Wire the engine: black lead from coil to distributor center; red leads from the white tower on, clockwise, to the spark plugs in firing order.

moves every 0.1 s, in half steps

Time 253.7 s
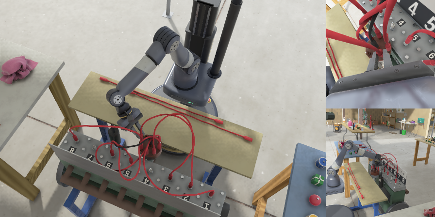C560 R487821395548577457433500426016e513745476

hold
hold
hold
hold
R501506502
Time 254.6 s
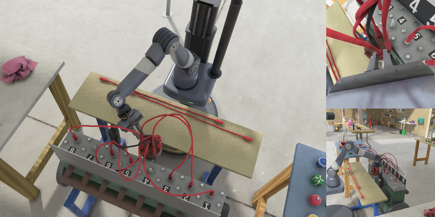C560 R487826395548577457433500426016e512746475

R501526502
R500524500
R500530500500500500500
R500538500
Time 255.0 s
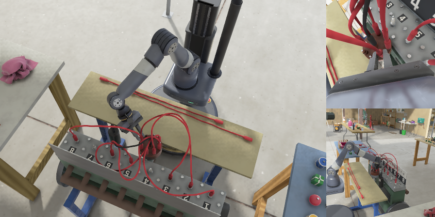C560 R487829395549575456433500426016e511747474

R500544500
R500540500
R502538499
R502522499
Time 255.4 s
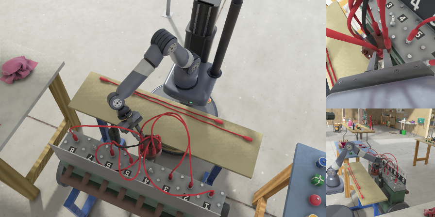C560 R487830395549575455433499426017e510747474

R502506499
R502500499
R500496500
hold
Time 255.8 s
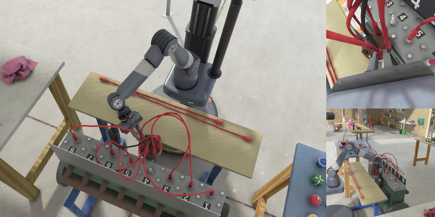C560 R487830395548576457433500426017e511747474

hold
hold
hold
hold
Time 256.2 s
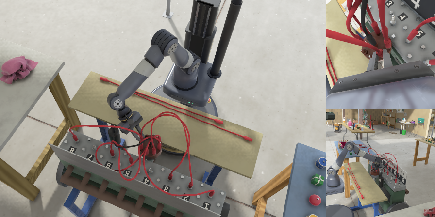C560 R487830395548576457433500426017e511747474

hold
hold
hold
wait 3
R500498500500500500510
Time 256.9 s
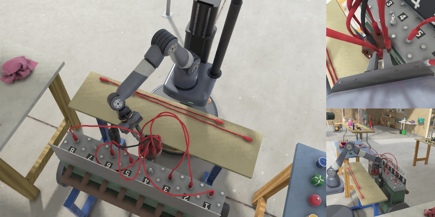C560 R487830395548576457433500426017e511747474

hold
hold
hold
R499498503
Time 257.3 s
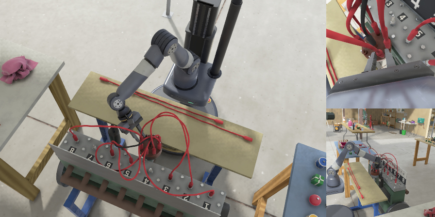C560 R487830395548576457433500426027e511747474

R493488508
R487476517
R482464529503502505500
R480458542509504511500
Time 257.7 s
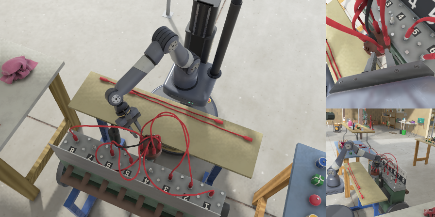C560 R484824399546578458432500426027e512745477

R491464552516504519500
R500474560521504525500
R504484579524504525500
R497490599523502524528
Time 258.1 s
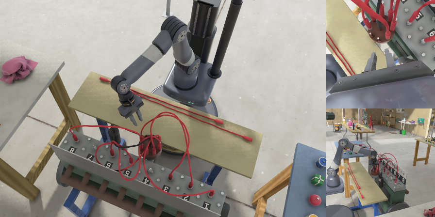C560 R483819414530591470430499429028e521739486

R485496609523496524500
R473502608526494524500
R464508602527492526500
R457510592525490527500
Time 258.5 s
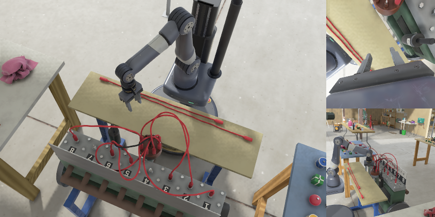C560 R478820434515598485433499426055e529735495

R451512586525488527500
R448514581526488529500
R447516580524488530500
R447516575523488531500
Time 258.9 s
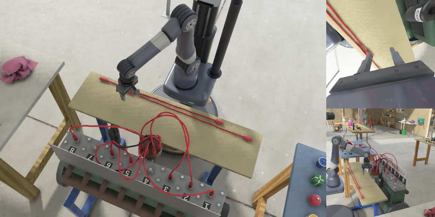C560 R465823454492600505440499420055e532734499

R444516574523488531500
R446518573523488531500
R446520571523488531500
R445522569521488532500
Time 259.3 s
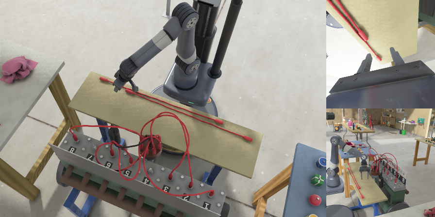C560 R454827470468593519447500415055e533733501

R445526569519488533500
R446528571519488533500
R444532570517488534500
R444534567517488534500
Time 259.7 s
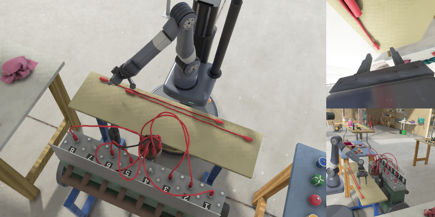C560 R441833485445579527455499411055e531733501

R448534562515488530500
R451534559513490527500
R462526543509492520500
R476518526505494513500
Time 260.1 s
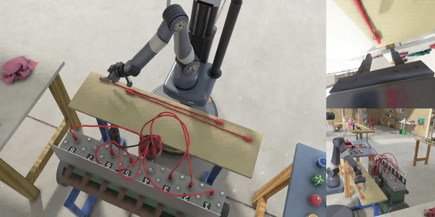C560 R432839495430565529461500408055e523735500

R489508513
hold
hold
R500500500
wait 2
R497510502501500502475
